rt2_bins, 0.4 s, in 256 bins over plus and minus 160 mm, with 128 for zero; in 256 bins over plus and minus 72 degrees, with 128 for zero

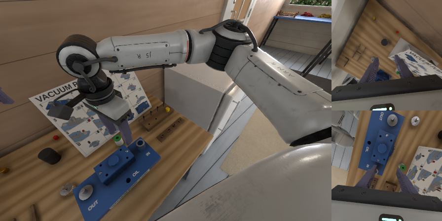R 409 11 964, 0 0 -100, 84 55 0, 68. L 540 282 1087, 0 0 -100, 91 -41 0, 54. Base. Camera 143 -34 1311, 63 -29 -72, -42 -91 0

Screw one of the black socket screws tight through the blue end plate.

0 184 88 114 128 128 153 119 128 128 128 128 128 128 146 128 128 128
